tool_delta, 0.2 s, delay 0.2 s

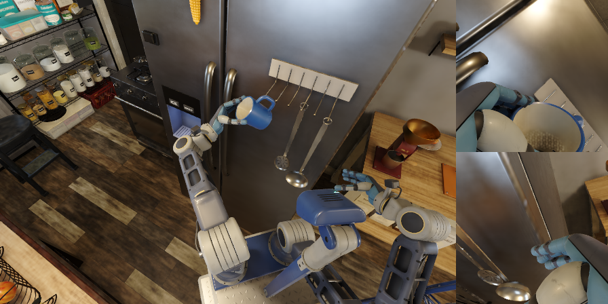R 374 569 359, -76 43 48, 62 28 73, 81, tips 13 -10 103, 18 89 104, 3 90 105, -11 90 102. L 65 456 537, 94 -34 -8, -1 21 -98, 74, tips 12 4 105, 18 -85 106, 3 -81 106, -11 -79 102. Camera 1900, 3 78 63, 100 -4 0

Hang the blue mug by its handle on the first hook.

L508493492498501499485t504469500i498513502m502511500r499500500
